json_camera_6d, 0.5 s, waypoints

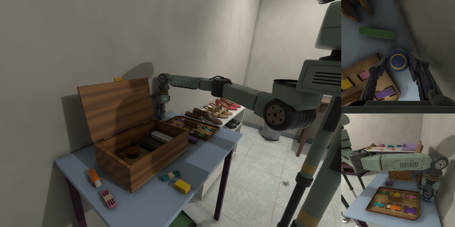R -67 7 1102, -12 94 31, -43 -33 84, 55. Base. Camera 456, 3 -93 -36
{"arm": {"position": [-0.067, 0.007, 1.102], "rotation": [-0.893, 0.031, -0.448, -0.432, -0.334, 0.838], "gripper": 0.055}, "base": [0.000, 0.000, 0.000]}

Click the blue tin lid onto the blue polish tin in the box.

{"arm": {"position": [-0.070, 0.036, 1.112], "rotation": [-0.893, 0.029, -0.449, -0.432, -0.337, 0.837], "gripper": 0.047}, "base": [0.000, 0.000, 0.000]}
